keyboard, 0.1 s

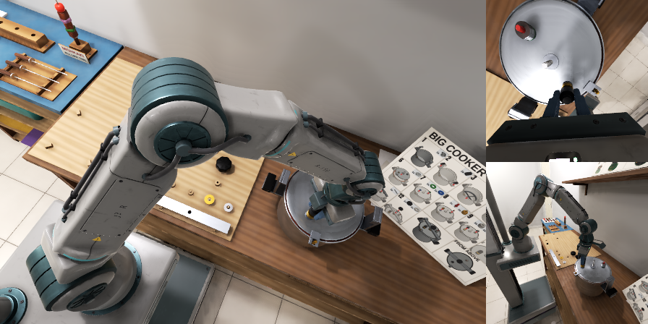R 262 642 205, 0 100 0, 28 0 -96, 26. Base. Camera 1626, 10 88 46, 99 -11 0

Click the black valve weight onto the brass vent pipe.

> f4 x26
